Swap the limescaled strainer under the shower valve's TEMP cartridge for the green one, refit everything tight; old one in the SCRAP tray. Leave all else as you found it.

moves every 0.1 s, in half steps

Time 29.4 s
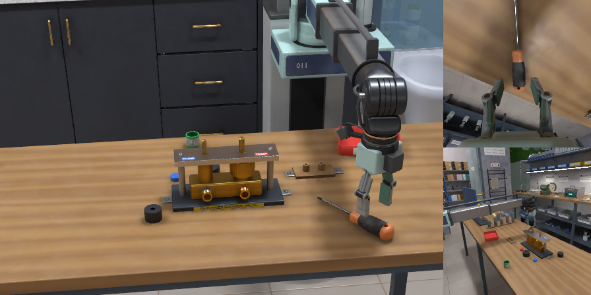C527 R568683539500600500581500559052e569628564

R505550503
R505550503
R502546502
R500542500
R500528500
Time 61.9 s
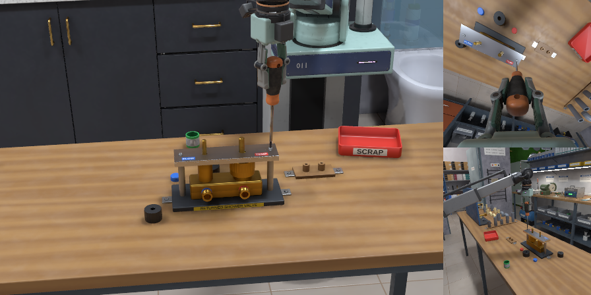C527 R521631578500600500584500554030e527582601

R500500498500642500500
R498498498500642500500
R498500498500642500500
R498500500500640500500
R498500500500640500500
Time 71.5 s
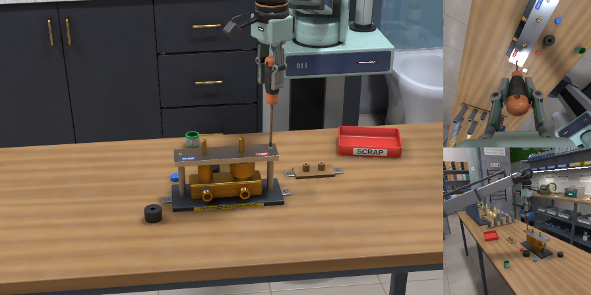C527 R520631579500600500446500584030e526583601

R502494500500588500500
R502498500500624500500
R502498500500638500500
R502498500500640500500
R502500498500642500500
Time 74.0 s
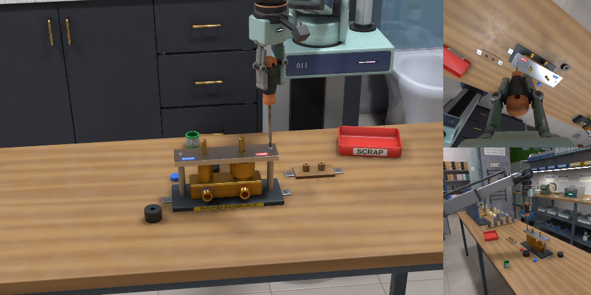C527 R520632578500600500418500442030e526583601

hold
R500504500500450500500
R500504498500402500500
R500504498500366500500
R500504498500356502500
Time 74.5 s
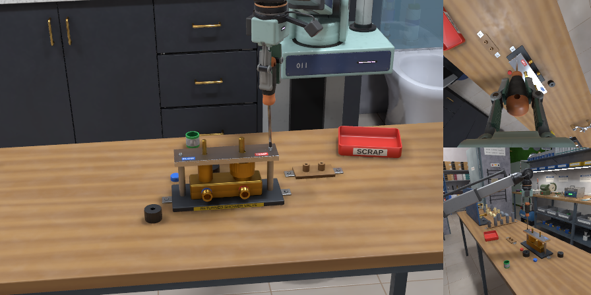C527 R520632578500600500451500413030e526583601

R502504498500352502500
R502504498500350502500
R502504498500350500500
R502504498500352500500
R502504500500352500500
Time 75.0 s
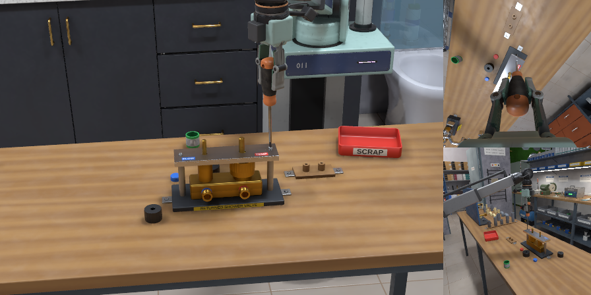C527 R520632578500600500565500424030e526583601

R502504500500352500500
R502504500500350500500
R502504500500350500500
R502504502500350500500
R500504502498352500500
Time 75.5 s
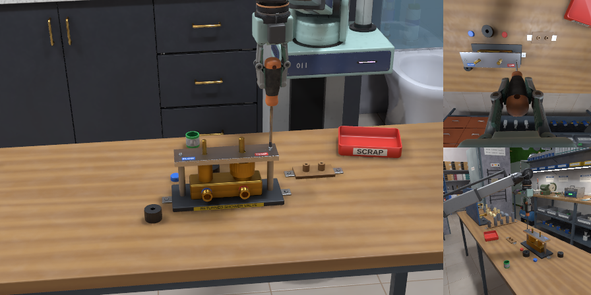C527 R521632578500600500599500513030e527583600

R500504502498352500500
R500504502500360500500
R500504500500400500500
R500504500500446500500
hold
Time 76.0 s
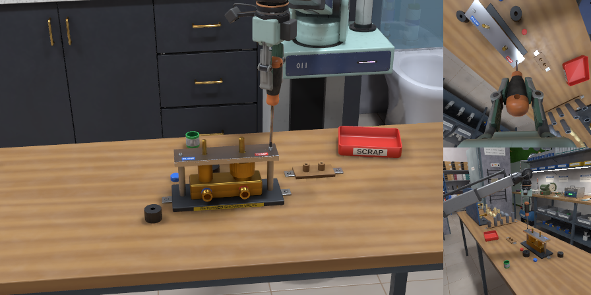C527 R521632578500600500555500584030e527583601

hold
hold
R500484500500514500500
R496464499500534500500
R479446497500570500500
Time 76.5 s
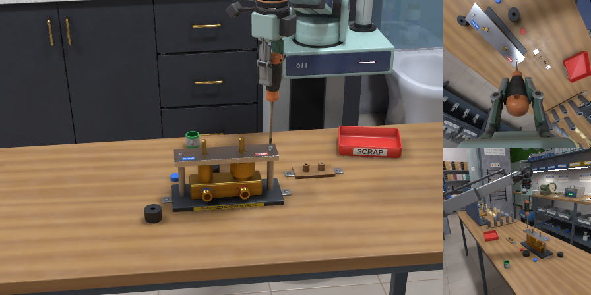C527 R520629578500600500560500580030e526581601

R459444498500600500500
R449458496500622500500
R447470498500630500500
R449482496500634500500
R447488496500634500500
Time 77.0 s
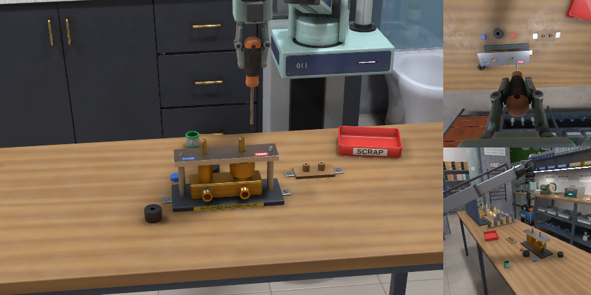C527 R509620578500600500600500496030e518573600

R441492495500634500500
R437494496500634500500
R430496495500634500500
R426498495500634500500
R426500495500634500500
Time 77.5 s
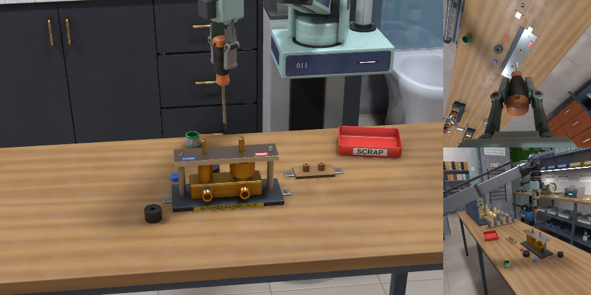C527 R496619577500600500558500419030e505571598

R426502495500634500500
R433504496500634500500
R439506495500634500500
R445508497500632500500
R449512496500630502500
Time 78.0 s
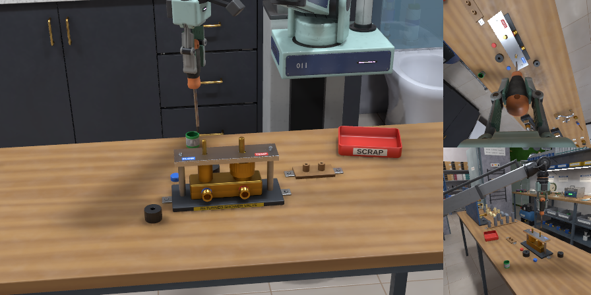C527 R481621576500600500453500412030e491572597

R449524498500628502500
R449534496500622500500
R461538498498602500500
R475534498498578500500
R490520502500546500500
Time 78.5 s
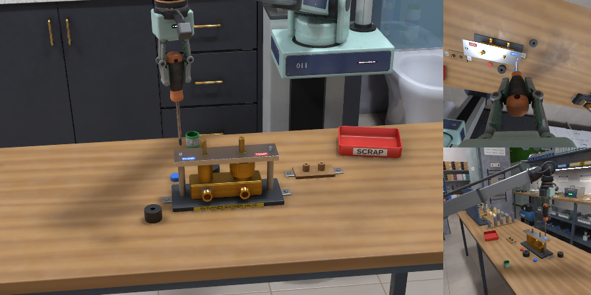C527 R472628575500600500404500471030e483578596

R498510500500522500500
R500502500
hold
hold
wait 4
R500506498
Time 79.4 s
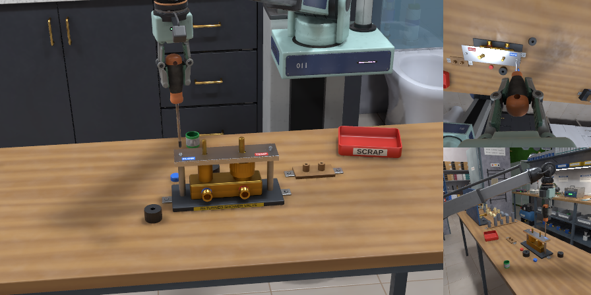C527 R472628575500600500403500476030e483579596

R501512496
R501514496
R502514498
R500512500
R500512500
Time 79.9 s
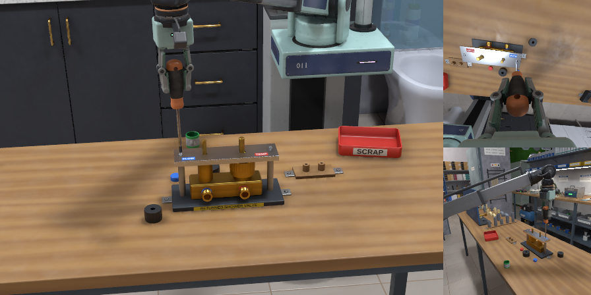C527 R472631574500600500403500476030e483582596

R500512500
R500510500
hold
hold
R500506498500452500500
R502506498500402500500
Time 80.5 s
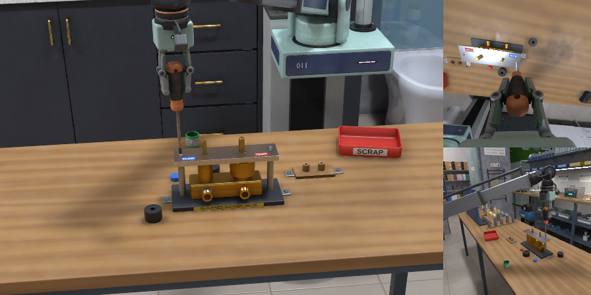C527 R472632575500600500404500471030e483583596

R502508498500364500500
R502508500500354498500
R502506500500352498500
R502506500500352498500
R502506500500352500500
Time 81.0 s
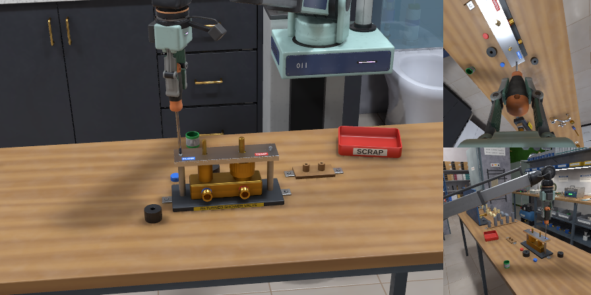C527 R472632574500600500478500402030e483583596

R502506502500352500500
R502506502502352500500
R500506502502352500500
R500506502502352500500
R500504502502352500500
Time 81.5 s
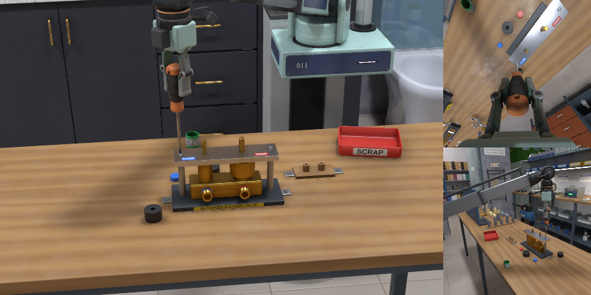C527 R473632575500600499578500437030e484583596

R498504502502352500500
R498504502502352500500
R498506502502352500500
R498506502502352500500
R498506502500352500500
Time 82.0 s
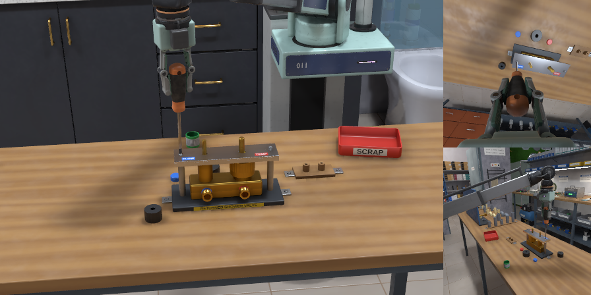C527 R473632575500600499591500542030e483583596

R496506501500352500500
R496506501500352500500
R498504498500352502500
R498504498500352502500
R498504498500360502500
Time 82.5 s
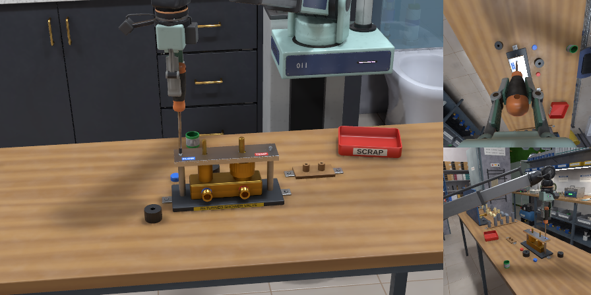C527 R472632575500600500503500600030e483583596

R498500498500402500500
R498494500500456500500
R500494500500530500500
R500494502500588502500
R502498502500624502500
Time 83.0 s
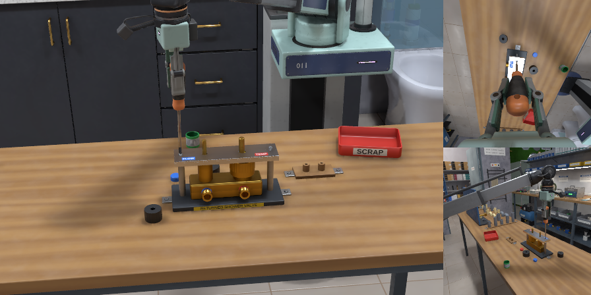C527 R472631575500600500483500599030e482582596

R502500500500638500500
R502498500500640500500
R502498500500642500500
R502500500500640500500
R502500500500642500500
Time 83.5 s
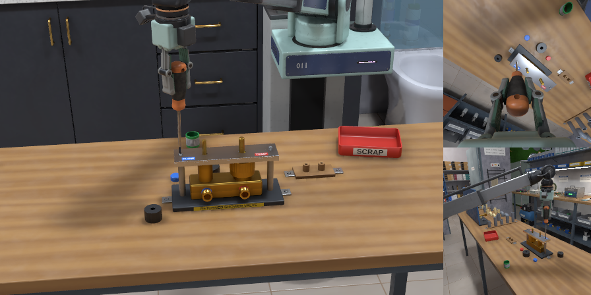C527 R473631575500600500577500564030e483582596

R502500500500642500500
R502500500500642500500
R500500500500640500500
R500500498500640500500
R500500498500642500500
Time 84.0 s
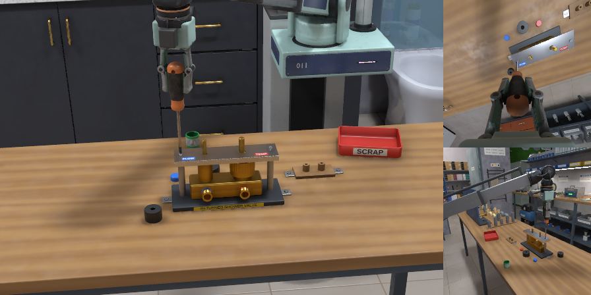C527 R473632575500600500593500463030e483582596

R500498498500642500500
R500498498500642500500
R500498498500642500500
R500500498500642500500
R498500500500642500500
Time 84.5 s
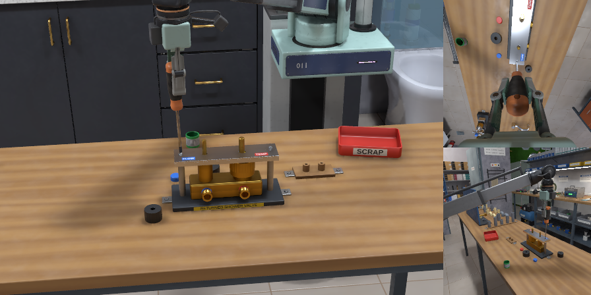C527 R473631574500600500512500401030e483582596

R498500500500642500500
R498500500500642500500
R498500500500642500500
R498500500500634500500
R498504500500594500500
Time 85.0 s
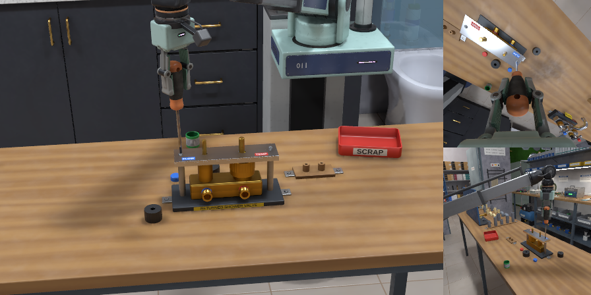C527 R472631574500600500419500442030e483582596

R500510500
hold
hold
R500506500500500500500
hold
hold
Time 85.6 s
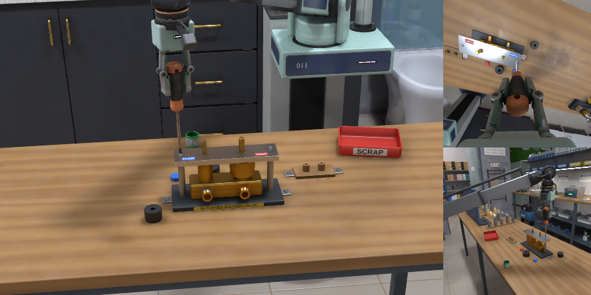C527 R472632575500600500408500460030e483583596

R502506498500452500500
R502506498500404500500
R502506500500370500500
R502506500500360500500
R502506500500356498500
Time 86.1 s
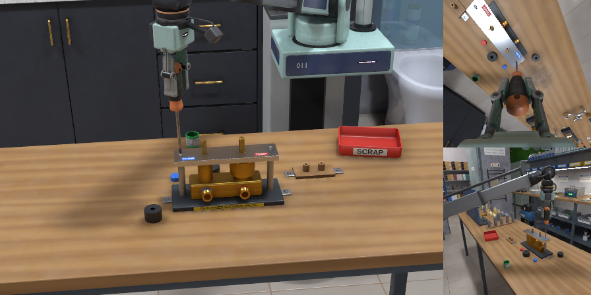C527 R472632574499600500460499408030e483583596

R502504500502356500500
R502504500502356500500
R502504502502356500500
R500506502500356498500
R501506504502356498500
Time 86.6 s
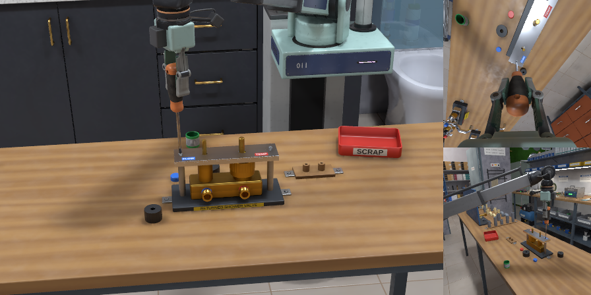C527 R473632575500600499562500421030e484583596

R500504502502356500500
R500504502502356500500
R500504502502356500500
R498504502502356500500
R498504502502356500500
